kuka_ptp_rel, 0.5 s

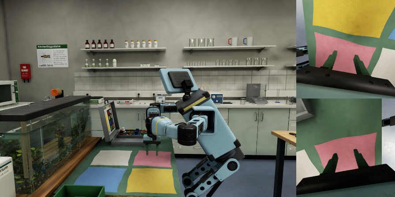R joints 123 -9 -91 89 91 -88 9, 389 139 73, 0 1 -100, -100 2 0, 50. L joints 122 74 -90 130 90 -90 -34, 395 321 74, 1 -1 -100, 100 -2 1, 52. Torso joints 329. Base. Camera 313 1511 579, 9 -99 -12, -100 -9 -1

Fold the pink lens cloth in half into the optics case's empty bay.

R: PTP_REL {A1 -4.51, A2 -0.33, A3 -3.83, A4 -0.96, A5 -4.31, A6 3.27, A7 -0.32}
L: PTP_REL {A1 -6.17, A2 -0.58, A3 -2.77, A4 -0.93, A5 -6.94, A6 5.54, A7 0.07}
